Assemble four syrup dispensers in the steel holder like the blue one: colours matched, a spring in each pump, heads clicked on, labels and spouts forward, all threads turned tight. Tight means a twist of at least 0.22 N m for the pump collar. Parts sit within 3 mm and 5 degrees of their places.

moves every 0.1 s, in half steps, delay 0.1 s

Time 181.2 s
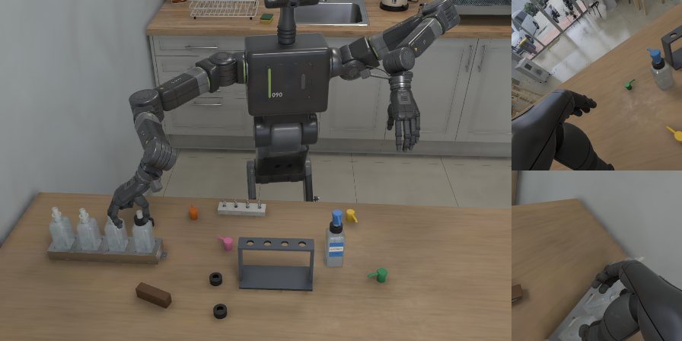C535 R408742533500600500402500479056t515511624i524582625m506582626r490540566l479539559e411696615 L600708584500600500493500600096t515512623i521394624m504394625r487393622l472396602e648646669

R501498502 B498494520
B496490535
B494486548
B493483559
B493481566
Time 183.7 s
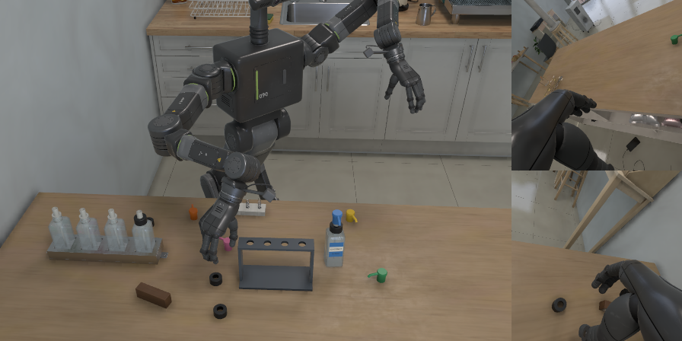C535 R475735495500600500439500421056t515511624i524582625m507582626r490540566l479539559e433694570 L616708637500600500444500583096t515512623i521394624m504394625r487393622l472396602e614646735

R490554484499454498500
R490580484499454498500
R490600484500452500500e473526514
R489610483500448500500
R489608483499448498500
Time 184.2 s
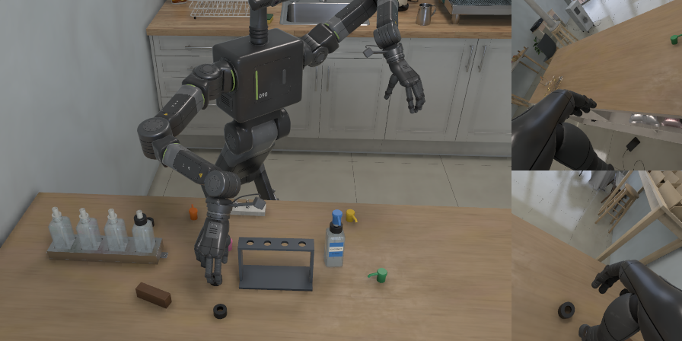C535 R472751490500600501478501402056t515511624i524582625m507582626r490540566l479539559e424699574 L616708637500600500444500583096t515512623i521394624m504394625r487393622l472396602e614646735

R493594486497454499500
R494568489497468499500
R496546495499482498500
R497522499500492500500
hold
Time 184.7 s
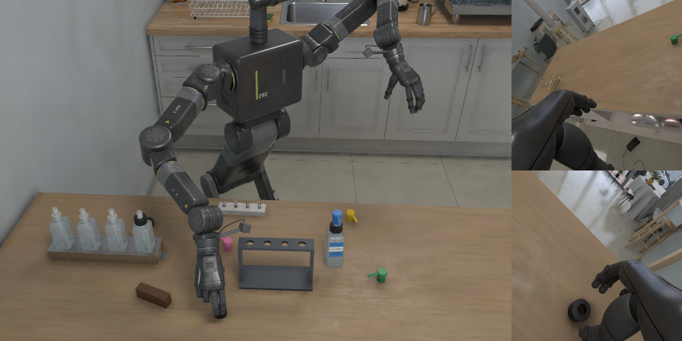C535 R470774486500600500514500401056t515511624i524582625m507582626r490540566l479539559e424707575 L616708637500600500444500583096t515512623i521394624m504394625r487393622l472396602e614646735

hold
hold
hold
R501508504t500505500i500495500m500494500
R502518506
R502526506t500505500i500495500m500494500
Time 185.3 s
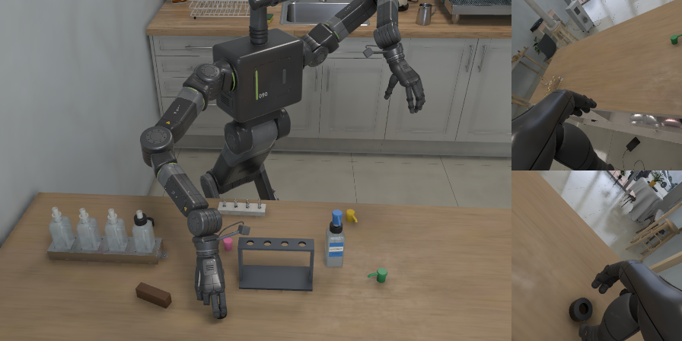C535 R470775487500600500514500401054t515512624i524581625m507581626r490540566l479539559e425707575 L616708637500600500444500583096t515512623i521394624m504394625r487393622l472396602e614646735

R501526504t500504500i500495500m500494500
R501524502t500504500i500495500m500494500
R500516500t500504500i500495500m500494500
R498508501t500504500i500495500m500494500
R501500502t500504500i500495500m500494500
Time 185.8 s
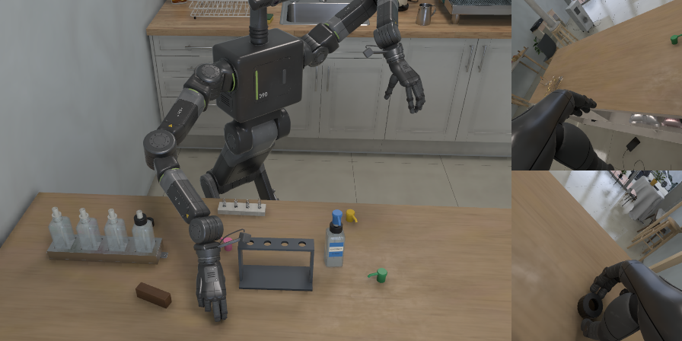C535 R470782487500600500514500401036t515520625i524572625m506570626r490540566l479539559e426710575 L616708637500600500444500583096t515512623i521394624m504394625r487393622l472396602e614646735

Rt500505500i500495500m500494499
Rt500500499i500495500m500499499
Rt500502500i500499500m500498499
Rt500509498i500498499m500495498r500500499
Rt501516497i499496499m500492498r500500497l501500497
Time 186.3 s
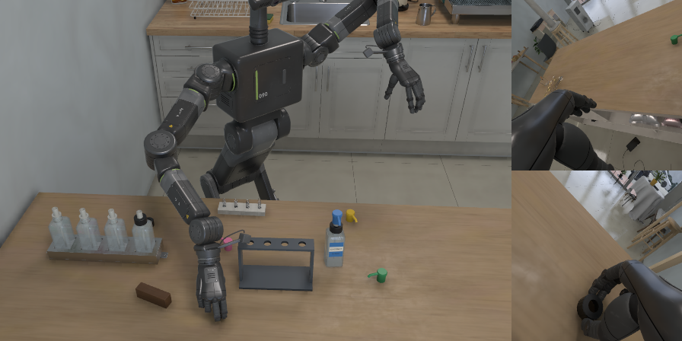C535 R470782487500600500514500401033t515519624i524567626m507567626r490540566l479539559e426710575 L616708637500600500444500583096t515512623i521394624m504394625r487393622l472396602e614646735

Ri499495499
Rr500500497
Ri499494498m499492497r500500497l501500498
Rl500500498
Rr500500497l500500498
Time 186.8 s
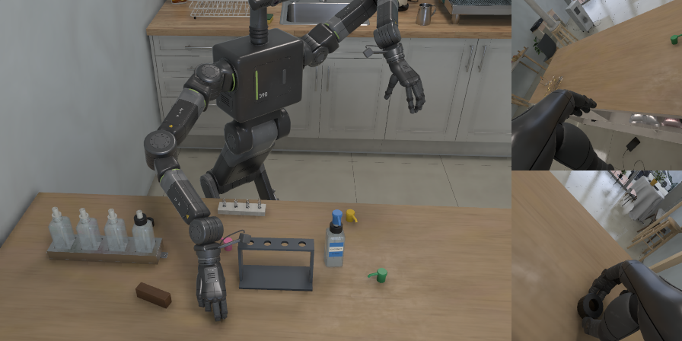C535 R471782487500600500514500401030t515522624i524568625m507566626r490540562l479539556e426710575 L616708637500600500444500583096t515512623i521394624m504394625r487393622l472396602e614646735

Rr500500497l500500498
hold
Rm500493498r500501497l500501498
R497486503
R494464506
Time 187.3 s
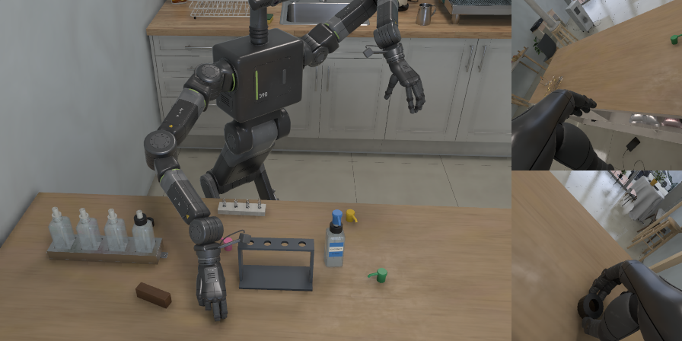C535 R471782487500600500514500401030t515522624i524567625m506566626r490540558l479540553e426710575 L616708637500600500444500583096t515512623i521394624m504394625r487393622l472396602e614646735

R478448515500502500500e463468509
R453448528501506502500r499501499l500501499
R428452543501508504500
R411450554503508503500l500501499
R400446560504510505500t501516497i499493499m500492497r500502499
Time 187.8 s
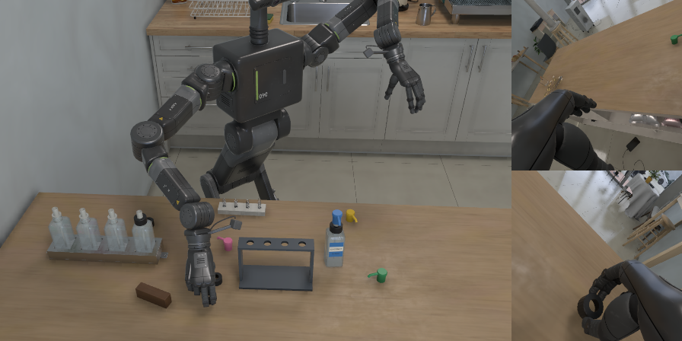C535 R461771492498600500511501401030t515522624i524567625m506566626r490542557l478541551e415703579 L616708637500600500444500583096t515512623i521394624m504394625r487393622l472396602e614646735

R398446560504510505500t501517496m500491496
R400448560504510505500t501518496i499492498m500490496
R398448560504510505500
R400448560506510504500
R398448560506510504500
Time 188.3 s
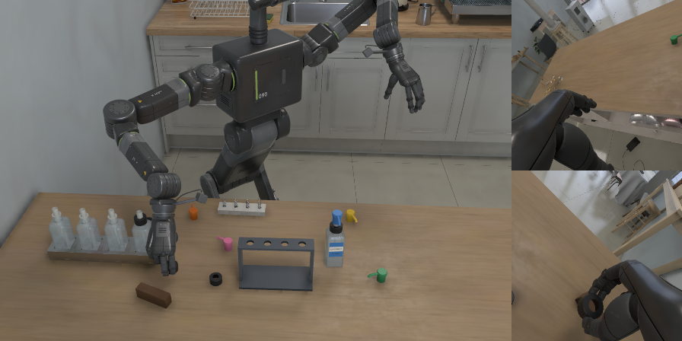C535 R434758508495600503502503400029t515522624i524567625m506566626r490543556l478541551e394693596 L615708637500600500444500583096t515512623i521394624m504394625r487393622l472396602e614646735

R402448559503508503500
R402448557504508505500e458474577
R402448557506510504500
R403450556506510504500
R400450558504510505500
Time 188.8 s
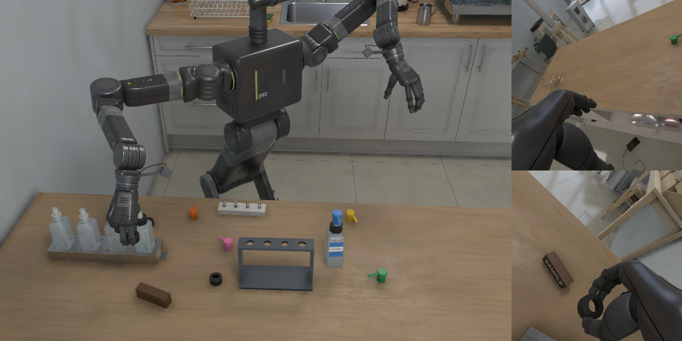C535 R407745524491599507493507401029t515522624i524567625m506566626r490543556l478541551e382685616 L615708637500600500444500583096t515512623i521394624m504394625r487393622l472396602e614646735

R402456559504510505500
R400460560506510504500e484488567
R400460558505510502500
R412470551503510503500
R431484540503508503500
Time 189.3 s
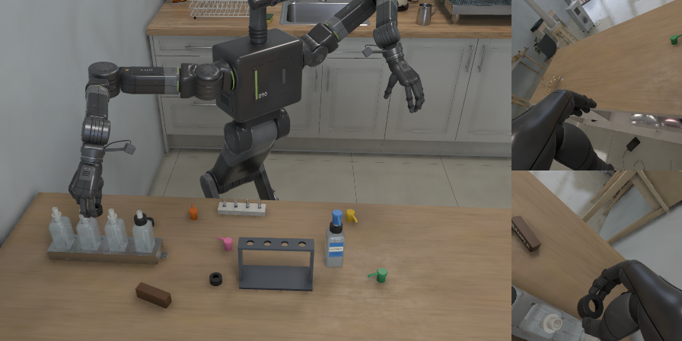C535 R379733540489599512483510402029t515522624i524567625m506566626r490543556l478541551e377680635 L615708637500600500444500583096t515512623i521394624m504394625r487393622l472396602e614646735

R454504525503504503500
R473522514
R488524507501502502500
R497512503
hold
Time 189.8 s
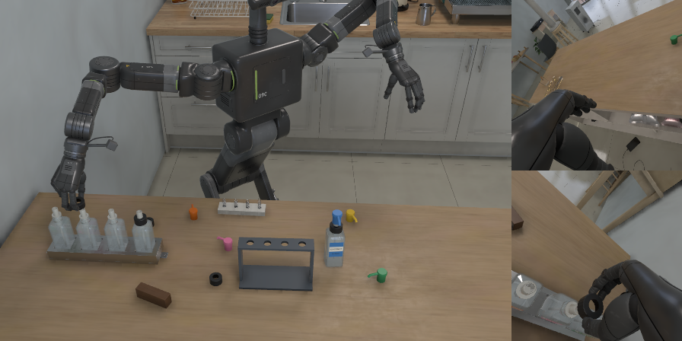C535 R367736547488598514479512403029t515522624i524567625m506566626r490543556l478541551e376679642 L615708637500600500444500583096t515512623i521394624m504394625r487393622l472396602e614646735

hold
hold
hold
hold
R508498497
hold
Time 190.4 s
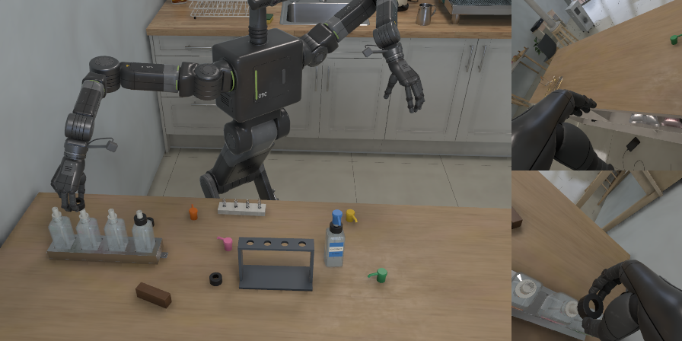C535 R367736547488598514478511403029t515522624i524567625m506566626r490543556l478541551e376679642 L615708637500600500444500583096t515512623i521394624m504394625r487393622l472396602e614646735

R506498498
hold
hold
R506496504
R508496510502500499500
R508496510
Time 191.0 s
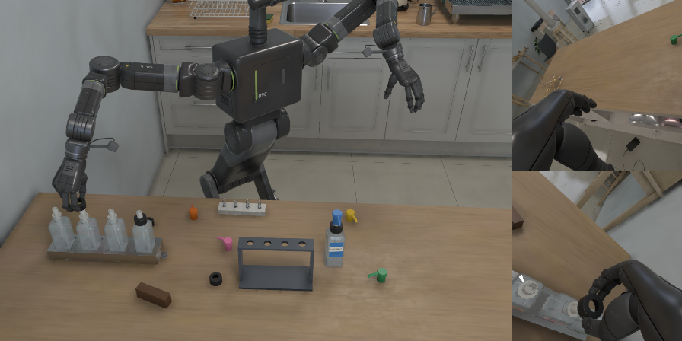C535 R368736547488598514479512403029t515522624i524567625m506566626r490543556l478541551e376679642 L615708637500600500444500583096t515512623i521394624m504394625r487393622l472396602e614646735

hold
hold
hold
R503512497t502518496m499491497
R504526499
R504532499
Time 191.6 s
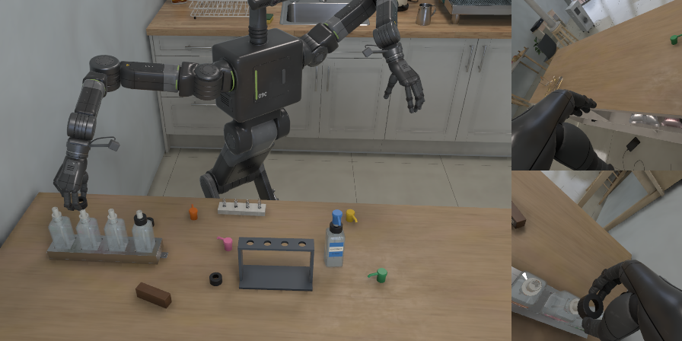C535 R368736548488598515479512403029t515522624i524567625m506566626r490543556l478541551e376678642 L615708637500600500444500583096t515512623i521394624m504394625r487393622l472396602e614646735

R504526499t502515496i499493498m500493497
R502516499t502513498i499495499m500494498
R502508499
R501502502
R498500505497500499500t500513497i499494498
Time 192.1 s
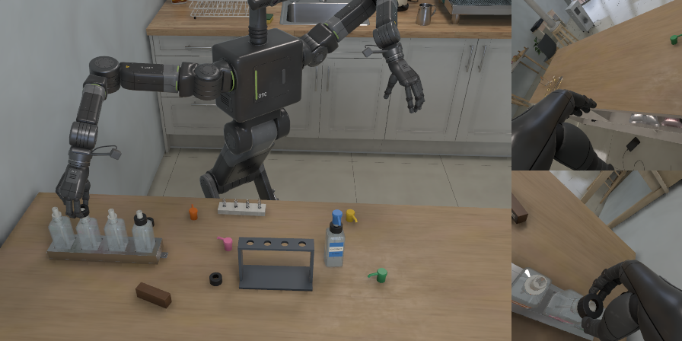C535 R368743548488598515479512403030t516522625i523568625m506566626r490543556l478541551e376679642 L615708637500600500444500583096t515512623i521394624m504394625r487393622l472396602e614646735

R498502507487490488500
R499504504477474478500e494542547
R501504504482454479500t501514497
R506502500489434487500t501516496i499492498m500492497
R507504495496420495500t501518496m500491497
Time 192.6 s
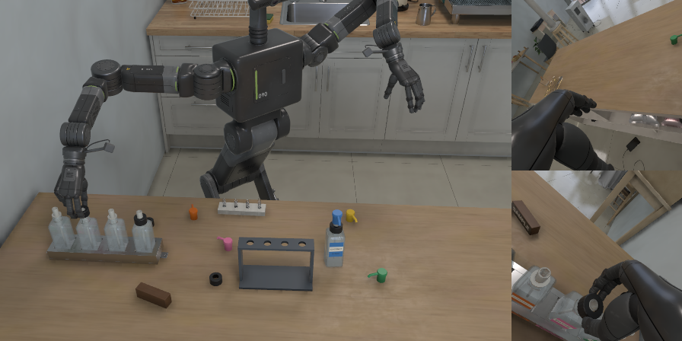C535 R368744549498600503498503400030t515522624i523568625m506566626r490543556l478541551e375686648 L615708637500600500444500583096t515512623i521394624m504394625r487393622l472396602e614646735

R507504495499412498500i499491498
R508504497500404500500
R506504500498396501500
R504504501498392501500
R504504501500396500500
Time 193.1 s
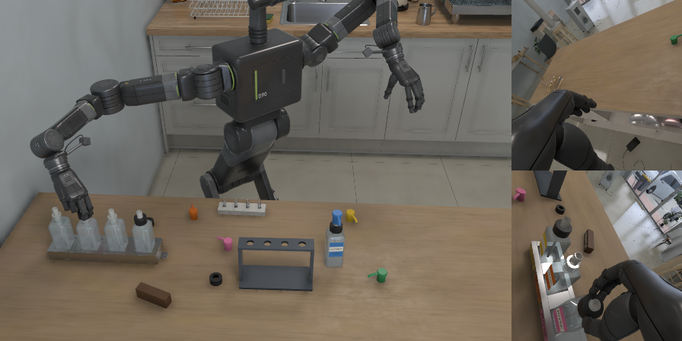C535 R369746548500600500572500430029t515522624i523567625m506566626r490543556l478541551e376697634 L615708637500600500444500583096t515512623i521394624m504394625r487393622l472396602e614646735

R504506499501412502500
R504508499501430502500
R502508499503456501500t498518496m500493498
R502508499503480501500
Rt495518495
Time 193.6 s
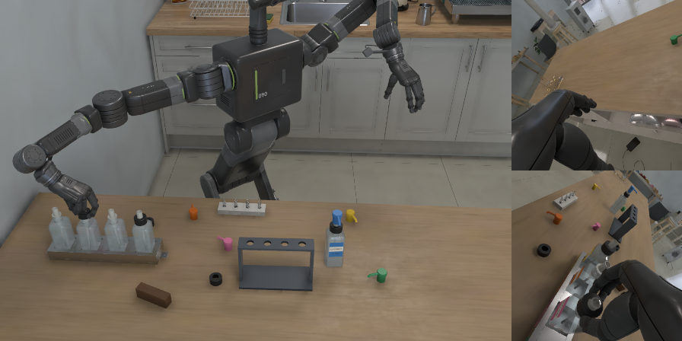C535 R369746548501600500600499494029t519522624i523567625m506564625r490543556l478541551e385694609 L615708637500600500444500583096t515512623i521394624m504394625r487393622l472396602e614646735

hold
hold
hold
Rt502518496m500491497
R501496504
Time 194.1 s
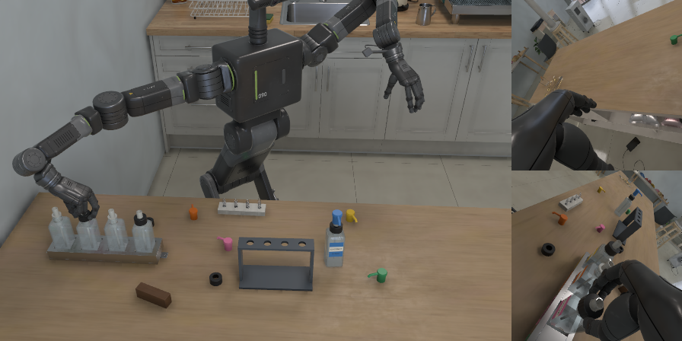C535 R369747548500600500600500496029t514522624i524567625m506566626r490543556l478541551e385694608 L615708637500600500444500583096t515512623i521394624m504394625r487393622l472396602e614646735

hold
hold
hold
R504500499501546502500
R502500499501594502500
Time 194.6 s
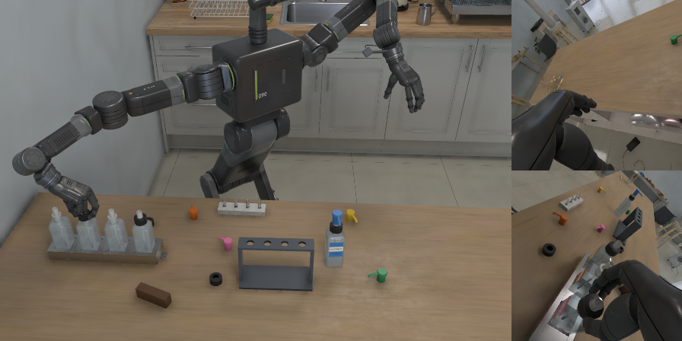C535 R369747549500600500600500496029t514522624i524567625m506566626r490543556l478541551e385694609 L615708637500600500444500583096t515512623i521394624m504394625r487393622l472396602e614646735

R499496503500616500500
R499496503500612500500e470514628
R500496500498584501500
R504496499498552501500
R503498497500536500500
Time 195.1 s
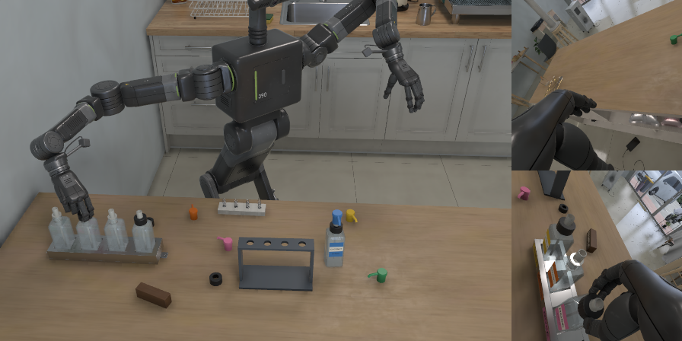C535 R368747549500600501559500419029t513522624i524567625m506566626r490543556l478541551e375697640 L615708637500600500444500583096t515512623i521394624m504394625r487393622l472396602e614647735

R502498499500532500500t504518496
R502498499500532500500
R501498502500532500500
R503498501501532502500t503517496i499492498m500492497
R503498501501542502500t502513498i499494499m501494498
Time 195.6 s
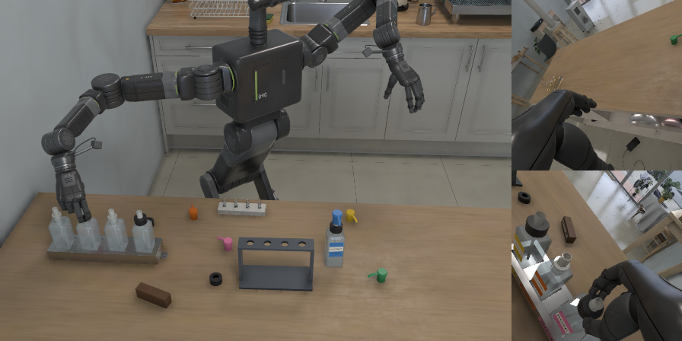C535 R368747548501600500534500406029t514522624i524567625m506566626r490543556l478541551e375694645 L615708637500600500444500583096t515512623i521394624m504394625r487393622l472396602e614647735

R502498499501558502500
R500496500501568502500e501450515
R503496501500572500500t503514497
R503498501500572500500e502468495
R503500501500572500500
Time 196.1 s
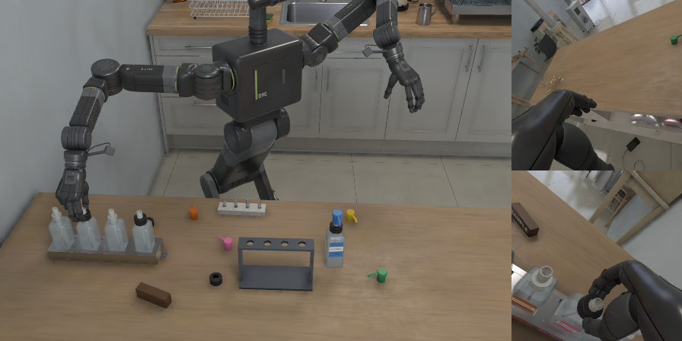C535 R368747549500600500477500403030t515522625i524567625m507566626r490543556l478541551e375682649 L615708637500600500444500583096t515512623i521394624m504394625r487393622l472396602e614646735

R502498499500574500500e501496478
R502498499500586500500
R502498499500596500500t502517496i498491498m499492497
R504498501500606500500t502518496m499491497
R504498501502614499500
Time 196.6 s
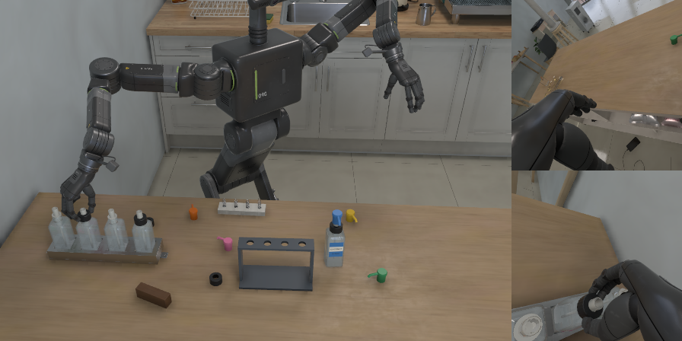C535 R368748549501600500421500438029t515522625i524567625m507566626r490543556l478541551e376681641 L615708637500600500444500583096t515512623i521394624m504394625r487393622l472396602e614646735

R504498501502616499500e518528404
R504498501502616499500
R505498502502616499500
R507498502502614499500
R508496499502580499500
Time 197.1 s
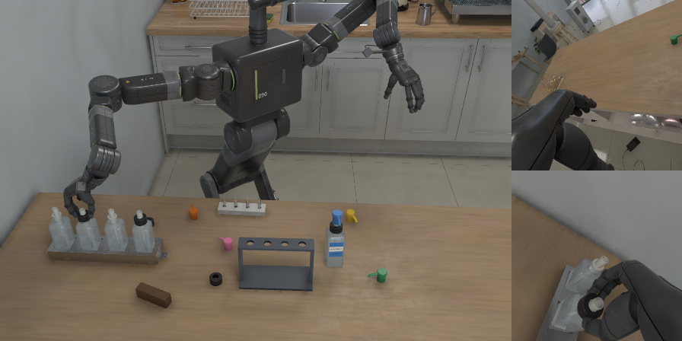C535 R368748550500600499412501547029t515522625i523567626m506566626r490543556l478541551e383688613 L615708637500600500444500583096t515512623i521394624m504394625r487393622l472396602e614646735

R506496500502532499500t502516496i499492497m500493497
Rt502513497i499494498m500494498
hold
hold
hold
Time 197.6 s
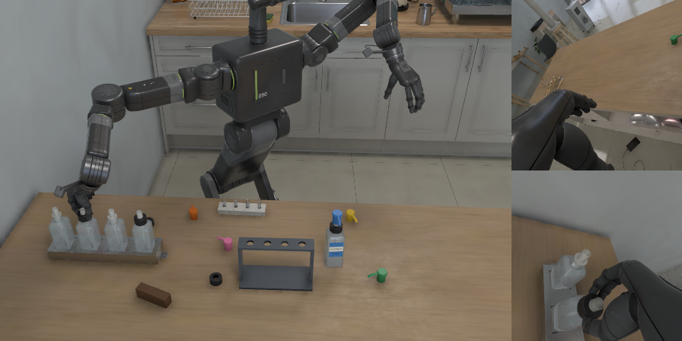C535 R368748550500600499426500567029t515522625i523567625m506566626r490543556l478541551e384688610 L615708637500600500444500583096t515512623i521394624m504394625r487393622l472396602e614646735

Rt502511498i499495499m500495498
R503498497500492500500t501505499i500498499m500498499
R501498497500454500500t500499500i500501500m500501500
R500498500500414500500i500501500m500501500
R501496502500392500500t499498500i500501500m500502500e466482587
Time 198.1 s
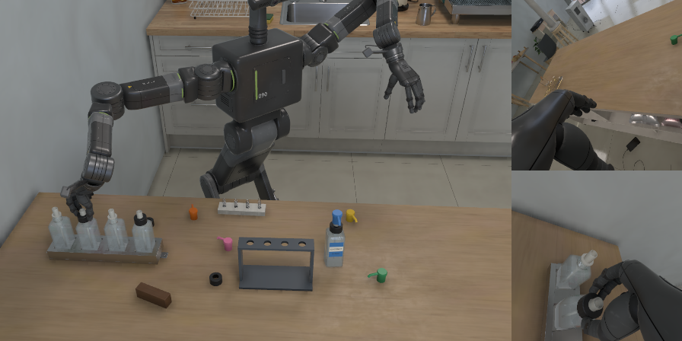C535 R368748549500600500408500540033t516520625i524569625m506567626r490543556l478541551e381686616 L615708637500600500444500583096t515512623i521394624m504394625r487393622l472396602e614646735

R503496501500388500500t499498500i500502500m500503500
R502498499500388500500t500496500i500505500m500505500
R502500499500390500500t500497500i500505500m500507500r500499502l501498503
R503498497499390498500t500500499r500498506l501498505
R503498497499392498500t500501500r500498504l500499504
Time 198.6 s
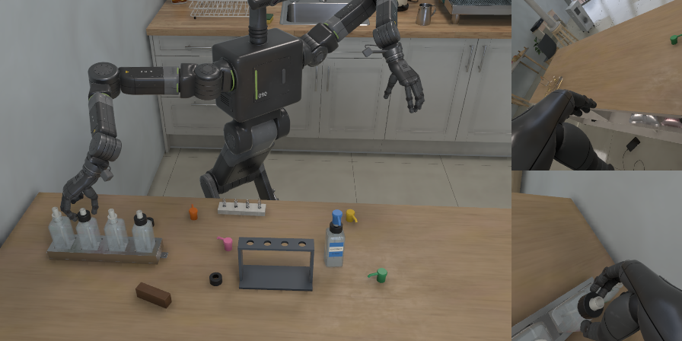C535 R368748549500600501413501451042t515517625i524574625m506573626r490543557l479540552e376682635 L615708637500600500444500583096t515512623i521394624m504394625r487393622l472396602e614646735

R502498499499410498500t500502500r500498506l500499502e499476551
R502496499497426499500r500499505l500500502e505460526
R503496497497432499500e509452507
R501496497498436501500r500500502
R499496498498440501500r500500501l500500502
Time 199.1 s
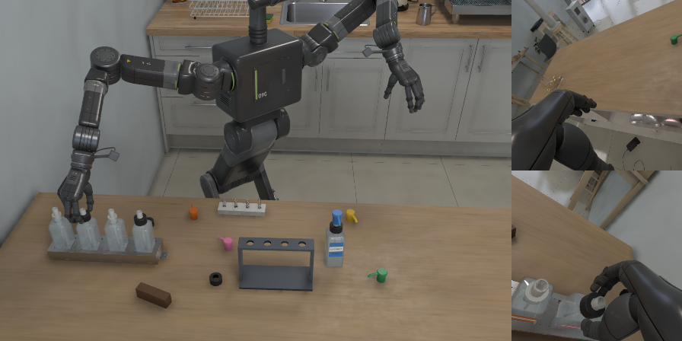C535 R368748549500600501471501404041t515519624i524575625m506575626r490540565l478539557e377673646 L615708637500600500444500583096t515512623i521394624m504394625r487393622l472396602e614646735

R499498498500440500500
R502500499500436500500
R506498498500426500500l501500501
R506498498500418500500l501500501
R506498498500410500500
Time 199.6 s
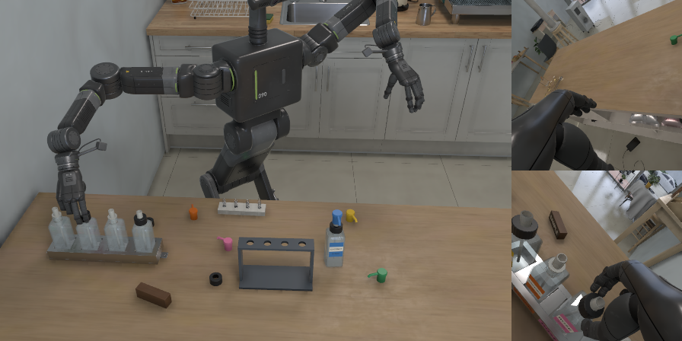C535 R368748549500600500531500405041t515519624i524575625m506575626r490540566l479539559e375687646 L615708637500600500444500583096t515512623i521394624m504394625r487393622l472396602e614646735

R504498501500400500500
R504498501498392501500
R504498501498388501500
R504498501501410502500
R504496501501452502500
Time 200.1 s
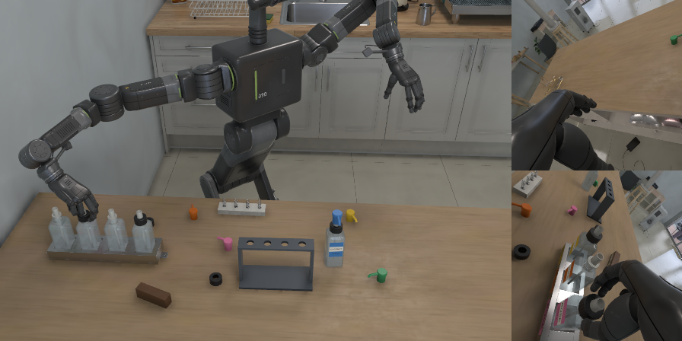C535 R369748548501600499595499469041t515519624i524575625m506575626r490540566l479539559e379695623 L615708637500600500444500583096t515512623i521394624m504394625r487393622l472396602e614646735

hold
hold
hold
hold
hold
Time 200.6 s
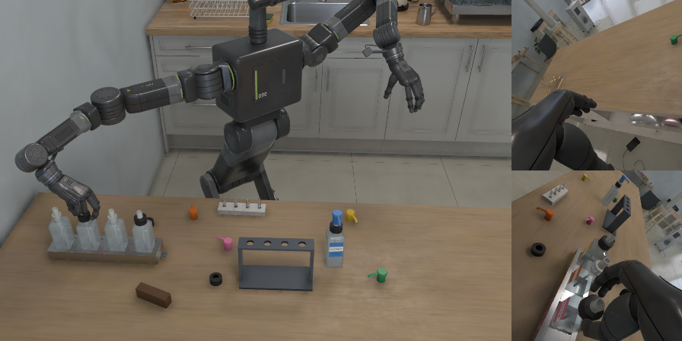C535 R369747549500600499598500481041t515519624i524575625m506575626r490540566l479539559e382694615 L615708637500600500444500583096t515512623i521394624m504394625r487393622l472396602e614646735

R502500495
R503500497
hold
R503498501
hold
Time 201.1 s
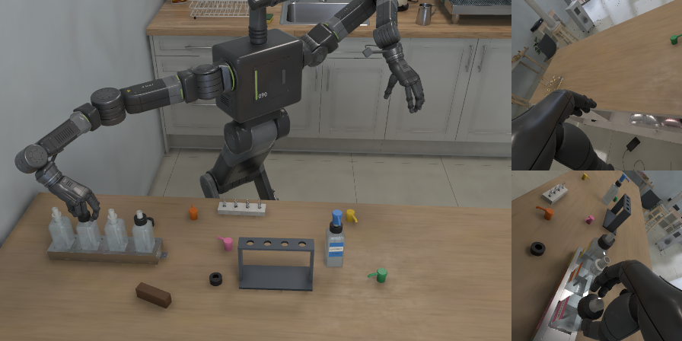C535 R369748548500600500598500480041t515519624i524575625m506575626r490540566l479539559e382694615 L615708637500600500444500583096t515512623i521394624m504394625r487393622l472396602e614646735

Rt500502500i500498500m500497499
Rt500505500i500496500m500494499
Rt500505500i500496500
Rt500505500i500496500m500495500
R502498499500502500500t499500500i500496500m500496500
